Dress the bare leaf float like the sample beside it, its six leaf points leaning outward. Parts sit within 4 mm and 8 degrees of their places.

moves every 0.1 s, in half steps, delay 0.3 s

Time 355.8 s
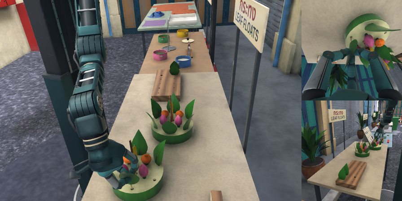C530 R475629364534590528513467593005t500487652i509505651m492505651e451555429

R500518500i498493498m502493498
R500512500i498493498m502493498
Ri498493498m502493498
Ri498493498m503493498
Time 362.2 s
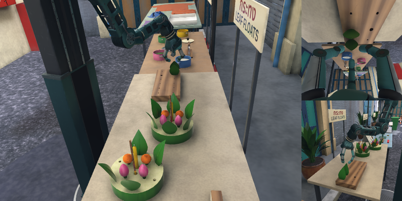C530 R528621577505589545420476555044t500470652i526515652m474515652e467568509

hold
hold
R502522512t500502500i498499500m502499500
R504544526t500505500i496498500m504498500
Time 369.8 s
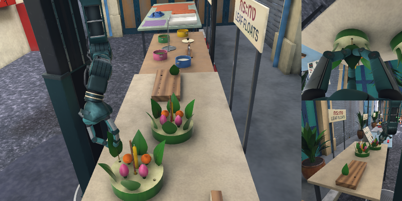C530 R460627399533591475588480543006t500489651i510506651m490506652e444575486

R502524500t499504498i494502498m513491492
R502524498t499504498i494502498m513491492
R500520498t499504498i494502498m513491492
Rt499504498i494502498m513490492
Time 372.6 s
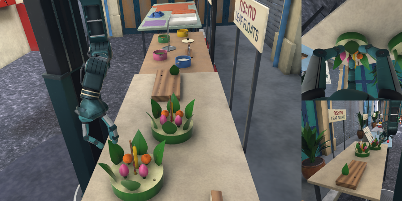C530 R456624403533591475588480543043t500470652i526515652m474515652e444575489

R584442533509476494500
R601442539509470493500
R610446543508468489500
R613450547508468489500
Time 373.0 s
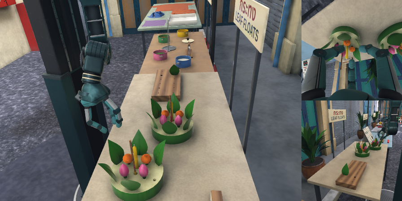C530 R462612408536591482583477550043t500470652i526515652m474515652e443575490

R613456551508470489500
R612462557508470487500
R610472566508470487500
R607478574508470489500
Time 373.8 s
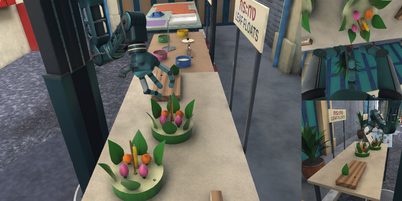C530 R508595434550586511551461577043t500470652i526515652m474515652e448575480

R561514614510472498500
R549518620510474500500
R540524623511474502500
R530528625509476503500
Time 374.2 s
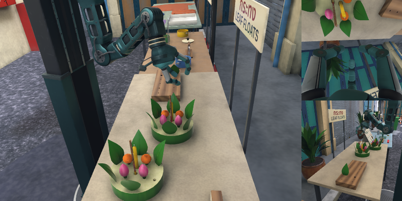C530 R524595457549583526533455583043t500470652i526515652m474515652e451575480

R522532626509476505500
R516536627507478507500
R514538627508480511500
R510540626506480513500
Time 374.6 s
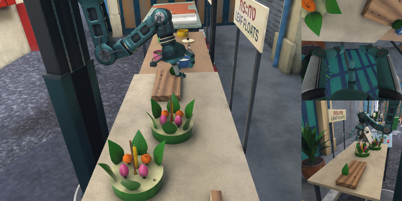C530 R531600483541582539519451585043t500470652i526515652m474515652e452575482

R508540626504482514500
R506540627502484514500
R504538629501488516500
R502536629499488518500
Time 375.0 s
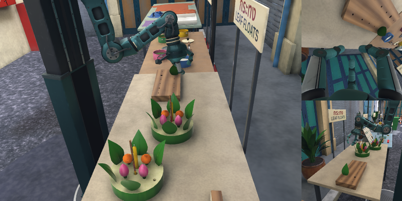C530 R532608510527584547510448585043t500470652i526515652m474515652e457574485

R500532630495490521500
R498528630493490521500
R493522625493492521500
R489518611493494519500
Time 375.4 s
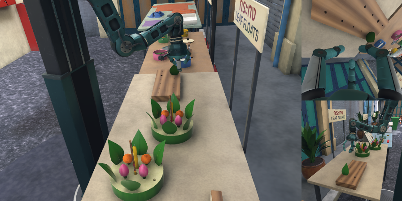C530 R532617541510587548509451587043t500470652i526515652m474515652e471570497

R489518583492496513500
R490518550495498507500
R493512521
R499504504
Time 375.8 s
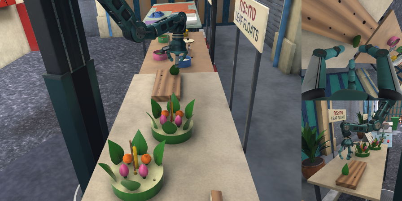C530 R530621562497590543511457590043t500470652i526515652m474515652e480562510

hold
hold
R500524512500498502500t500502500i499499500m501499500
R498546525t500505500i497498500m503498500
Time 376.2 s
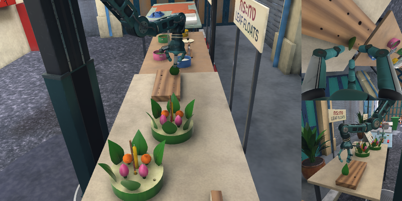C530 R529623567495591542511459590043t500470652i526515652m474515652e483558516

R499552531
R498546529t500504500i497498500m503498500
R500536522t500504500i497498500m503498500
R498526514t500504500i497498500m503498500
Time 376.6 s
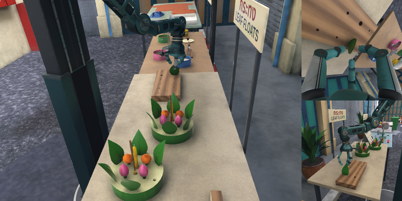C530 R528629570494591542511459590039t500473652i524514652m475514652e485556518

R499514506t500504500i497498500m503498500
Rt500504500i497498500m503498500
Rt500504500i497498500m503498500
Rt500504500i497498500m503498500
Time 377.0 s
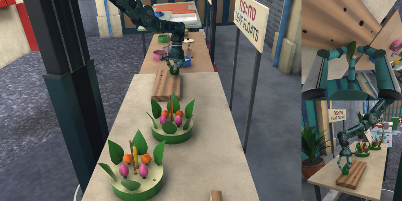C530 R528637574494590542511459590029t500479652i520512652m479512652e490548525

Rt500504500i497498500m503498500
Rt500504500i497498500m503498500
Rt500504500i497498500m503498500
Rt500504500i497498500m503498500
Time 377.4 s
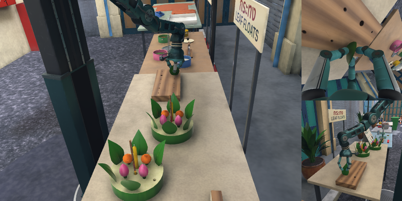C530 R528637574494590542511459590021t500483652i517510652m483510652e490548525

Rt500504500i496498500m503498500
Rt500499500i496498500m504498500
Rt500502499i498499499m502499499
R498498500t500506497i494497497m506497497
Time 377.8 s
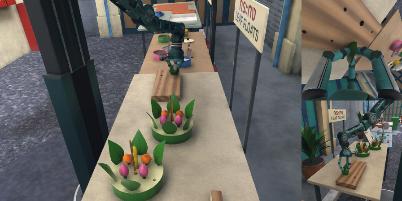C530 R528637574494591542511459590015t500487653i514508652m485509652e490548525

R500484500t500510495i492495494m508495494
R500466500m508495495
R501456496500502500500t500510495i492495495
R503456491502506502500t500509496i493495496m506496497
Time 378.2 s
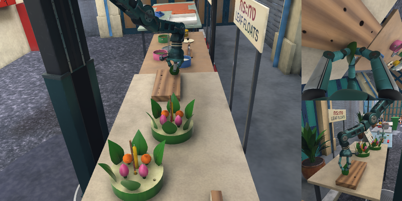C530 R528636574494591542511459590011t500487652i512507652m487507652e490549525

R514466471507520505500i493495497m506496497
R524478448511538508500i493495497
R535488417518556509500i494495497m505496498
R540490396520568511500i494495497m505496498
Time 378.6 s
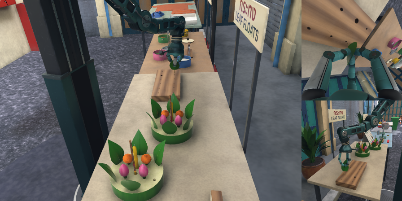C530 R529627572496590544517457589008t500488652i511506651m489506650e486555519

R536492383518576511500i495495497m504496498
R531492380516578510500t500510495i495495496m504495497
R528494380513580508500i495494496m504495497
R526496381509580509500i495494496m504495497
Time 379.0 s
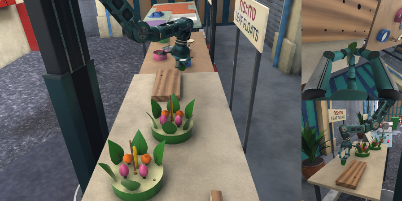C530 R537624555510584553553451569008t500488652i510506651m490506651e484562507

R523498379508580511500i496494497m503495497
R523498379508580511500i496494497m503495497
R523498377506578509500i496494497m503495498
R523500377506578509500i496494497m503495498
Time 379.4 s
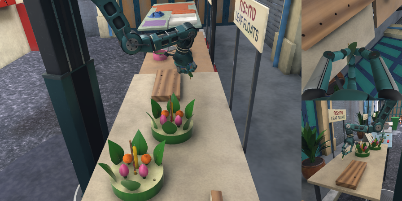C530 R544623526537581545586452517007t500488652i510506651m490506650e474570489

R521500377506578511500i496494497m503495498
R519498377506576511500t500510495i497494497m503494498
R515498376506576511500i497494497m503494498
R511498377506574509500t500511495i497493498m502494498
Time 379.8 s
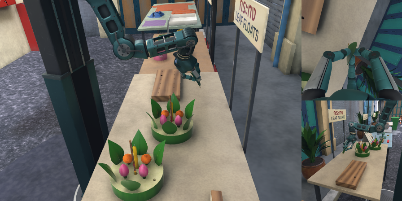C530 R549623502550583526586458470007t500488652i510506651m489506651e470571483

R507496375507574509500i497493498m502494498
R503496376507574509500t500510495i497493498m502494498
R496494375507574509500i497493497m502494498
R490494376509574509500i497493497m502494498
